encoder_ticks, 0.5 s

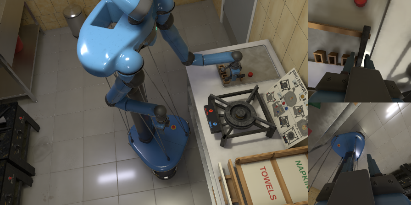R joints 1 -40 140 0 -100 -1, 195 -217 109, 0 0 -100, 0 -100 0, 44. L joints 19 15 83 0 -97 11, 504 360 54, 0 0 -100, 49 -87 0, 31. Torso joints 811. Base. Camera 633 -944 1716, -30 47 -83, 92 37 -12
2055,1594,3640,2048,910,2038,44,2262,2215,2987,2048,942,2170,31,811,0,0,2048

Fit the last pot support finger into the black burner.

2056,1594,3640,2048,910,2038,44,2262,2215,2995,2048,934,2170,0,811,0,0,2048
